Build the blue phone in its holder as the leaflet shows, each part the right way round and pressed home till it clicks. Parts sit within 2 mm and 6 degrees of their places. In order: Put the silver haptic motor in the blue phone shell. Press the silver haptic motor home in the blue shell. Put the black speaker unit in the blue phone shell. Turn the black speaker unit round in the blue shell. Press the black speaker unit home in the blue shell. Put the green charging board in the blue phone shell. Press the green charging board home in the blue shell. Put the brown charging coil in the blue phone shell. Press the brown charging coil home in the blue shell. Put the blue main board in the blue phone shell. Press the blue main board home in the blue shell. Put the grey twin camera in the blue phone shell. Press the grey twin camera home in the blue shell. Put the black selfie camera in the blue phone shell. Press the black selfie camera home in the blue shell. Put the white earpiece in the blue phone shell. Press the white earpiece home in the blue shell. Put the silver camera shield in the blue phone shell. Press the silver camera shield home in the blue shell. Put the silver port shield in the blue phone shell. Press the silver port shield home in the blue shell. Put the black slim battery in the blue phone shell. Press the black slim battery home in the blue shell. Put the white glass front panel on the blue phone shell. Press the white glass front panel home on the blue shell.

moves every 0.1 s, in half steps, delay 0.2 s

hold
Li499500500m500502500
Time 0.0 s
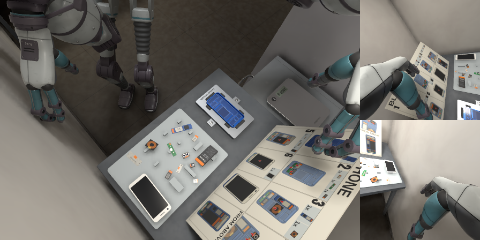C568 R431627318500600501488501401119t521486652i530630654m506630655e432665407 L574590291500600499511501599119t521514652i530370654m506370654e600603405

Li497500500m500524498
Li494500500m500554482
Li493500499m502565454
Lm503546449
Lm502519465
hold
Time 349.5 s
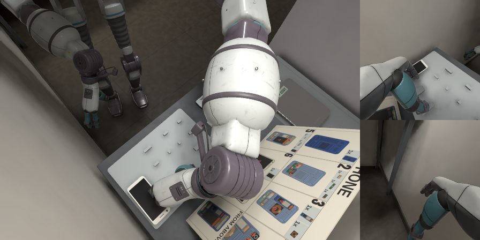C568 R419729350501600500478500402119t521486652i530630654m506630654e334643442 L505649265507597524584481552053t521492653i522391655m509446593e540579372

L500486500
hold
hold
hold
hold
hold
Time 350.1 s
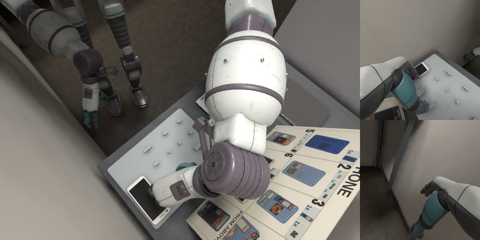C568 R419729350501600500478500402119t521486652i530630654m506630655e334643442 L505645265507597524584481552053t521492653i522392655m509446593e540577372

hold
L509486493
L520472486
L536452475
L546444469e492456470
L555436463e488448465
L554440465e484450465
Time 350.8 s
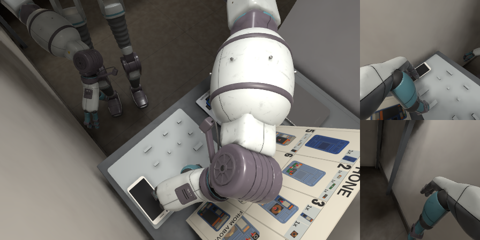C568 R419729350500600500478500402119t521486652i530630654m506630654e334643442 L510639262507597524584481552053t521492653i522392655m509446593e540572369

L542454472
L530466481
L518480490
hold
hold
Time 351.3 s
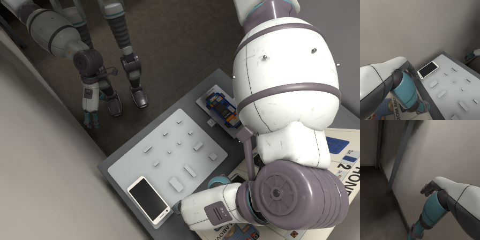C568 R419729350500600500478500402119t521486652i530630654m506630655e334643442 L521626255507597524584481552053t521492653i522392655m509446593e536563362

hold
hold
hold
hold
L485506505500486500500
L471512510500472500500
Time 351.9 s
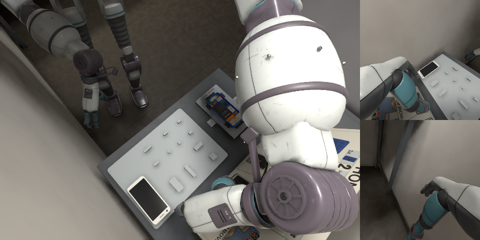C568 R419729350501600500478500402119t521486652i530630654m506630654e334643442 L521626255507597524584481552053t521492653i522392655m509446593e536563362

L453522521500456500500
L440522527500446500500
L429528532500438500500e555534568
L424528534499432502500
L421532534499430502500
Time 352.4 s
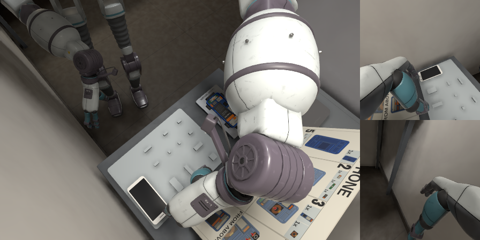C568 R419729350501600500478500402119t521486652i530630654m506630654e334643442 L508630260498597526558480579053t521492653i522392655m509446593e547571375

L421530534499430502500
L421530534500432500500
L422530533498430499500
L421532534498430499500
L422530533498432499500
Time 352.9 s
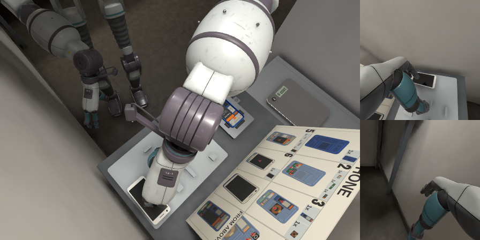C568 R419729350501600500478500402119t521486652i530630654m506630654e334643442 L488638268484597520503480598053t521492653i522392655m509446593e552578384

L428528531500436500500e471540494
L434524528500444500500e465536488
L450520521501456498500e468530488
L463514515501470498500e472524488
L481508508501484498500e485512491
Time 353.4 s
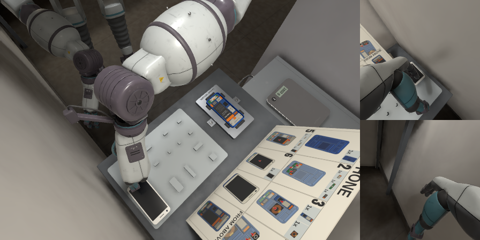C568 R419729350501600500478500402119t521486652i530630654m506630654e334643442 L471644275476597508454481587053t521492653i522392655m509446593e546588384

hold
hold
hold
hold
hold
hold
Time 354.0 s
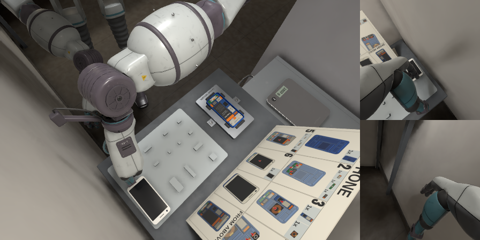C568 R419729350501600500478500402119t521486652i530630654m506630654e334643442 L469645276476597507448481584053t521492653i522392655m509446593e544589383

L495514497
L490528494
L488534493
L491528495
L497520498
L500516500
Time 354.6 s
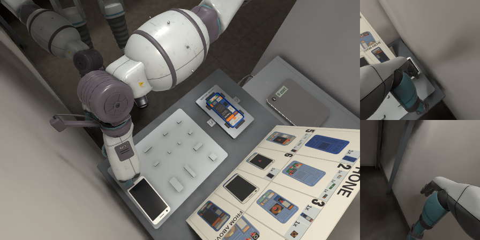C568 R419729350501600500478500402119t521486652i530630654m506630655e334643442 L467651274476597507448481584053t521492653i522392655m509446593e541592382

L504508498
L506506494
L507506492
L508504491502498501500
L505500496i499495500
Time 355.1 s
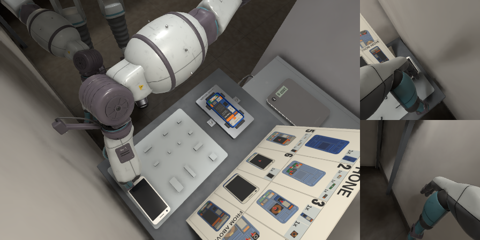C568 R419729350501600500478500402119t521486652i530630654m506630655e334643442 L468652274476597507448482584051t521492653i522396655m509446593e540593383

L503492499i499493500
L499478502i499493500e507486497
L500466500i500497500
L500464500i500501500
L500474500i500502500
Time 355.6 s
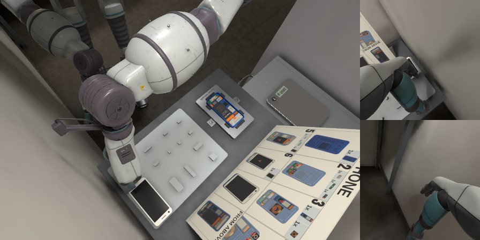C568 R419729350501600500478500402119t521486652i530630654m506630654e334643442 L468648273476597507448481583054t521492653i521389655m509446593e541591382

L500486500
hold
hold
L500500500
hold
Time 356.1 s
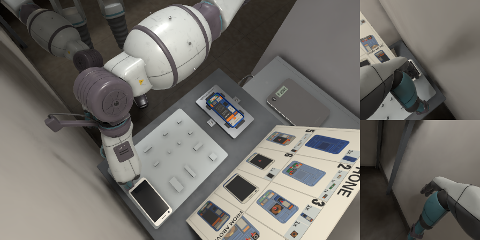C568 R419729350501600500478500402119t521486652i530630654m506630654e334643442 L468645273476597507448481583053t521492653i521391655m509446593e542590381

hold
hold
L507486509
L514472520
L525452536
L531444549e546474532
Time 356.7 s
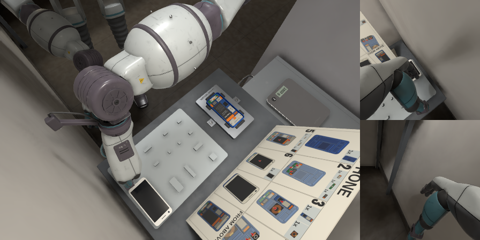C568 R419729350501600500478500402119t521486652i530630654m506630654e334643442 L469642275476597507448481583053t521492653i521391655m509446593e543589383

L537438555e553468536
L536440552
L528452542
L519464530
L510482515
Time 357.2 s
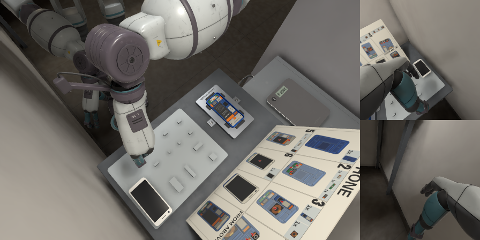C568 R419729350501600500478500402119t521486652i530630654m506630654e334643442 L477628287476597506448482583053t521492653i521391655m509446593e555583391

hold
hold
hold
hold
hold
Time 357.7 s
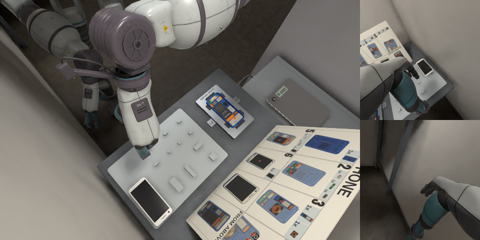C568 R419729350501600500478500402119t521486652i530630654m506630654e334643442 L479626289476597507448481583053t521492653i521391655m509446593e556582392

hold
L508510479
L519522456
L532536426e480500474
L539544407e474500466
L546550392e464502455
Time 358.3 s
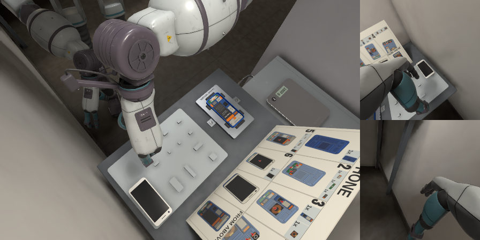C568 R419729350500600500478500402119t521486652i530630654m506630654e334643442 L482630281476597508448480583053t521492653i521391655m509446593e554582390

L546554388e457506451
L545550394e454504452
L540544405497498498500e455500454
L532534426
L522526448
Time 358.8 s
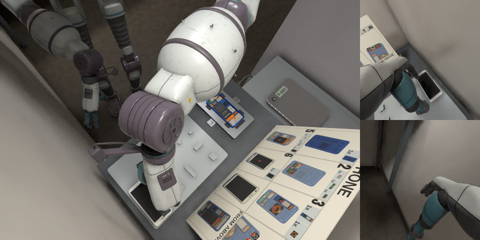C568 R419729350500600500478500402119t521486652i530630654m506630654e334643442 L493642255475597508448479583053t521492653i521391655m509446593e543582377

L511514474
L505504491
hold
hold
hold
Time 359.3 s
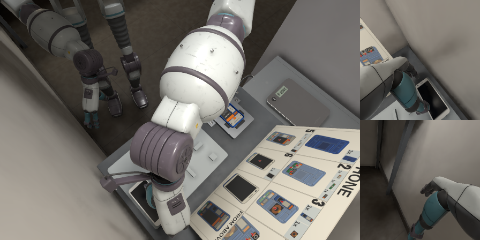C568 R419729350501600500478500402119t521486652i530630654m506630654e334643442 L496645248476597507447481583053t521492653i521391655m509446593e539582374

hold
hold
L498514499
L498526499
L497532501
L500526500499498502500
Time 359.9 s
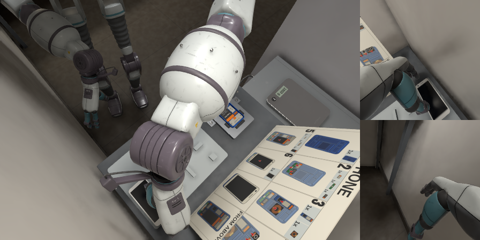C568 R419729350501600500478500402119t521486652i530630654m506630654e334643442 L496647248476597507447481583053t521492653i521391655m509446593e538583374

L500520500
L502518501
L499508502
L498504503
L495500504
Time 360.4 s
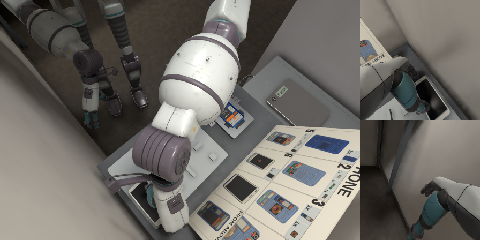C568 R419729350501600500478500402119t521486652i530630654m506630654e334643442 L496652248475597506447481582053t521492653i521391655m509446593e537586374

L497498505
L499494502
L502488497
L502476497
L501466498e510480494
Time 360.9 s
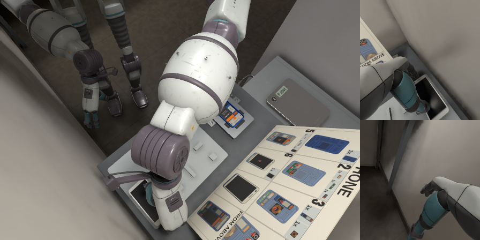C568 R419729350501600500478500402119t521486652i530630654m506630655e334643442 L495652249475597506447481582053t521492653i521391655m509446593e538586375

L500466500
L500472500
hold
hold
L500500500
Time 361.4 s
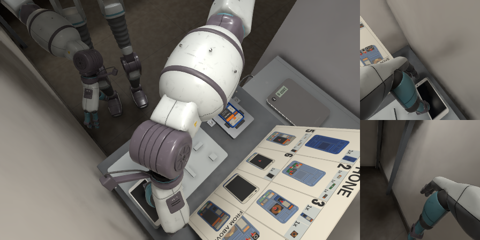C568 R419729350501600500478500402119t521486652i530630654m506630655e334643442 L495645248475597506447481582053t521492653i521391655m509446593e540582374

hold
hold
hold
hold
L507486509
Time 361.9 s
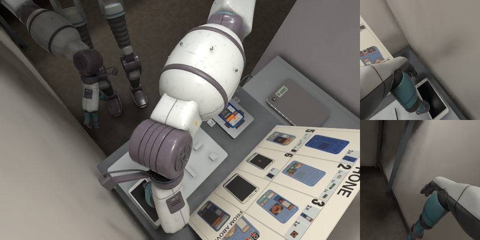C568 R419729350501600500478500402119t521486652i530630654m506630655e334643442 L495645248475597506447481582053t521492653i521391655m509446593e540582374

L514472520
L525452536
L531444549
L536438557
L534442556e552472542
L527454544
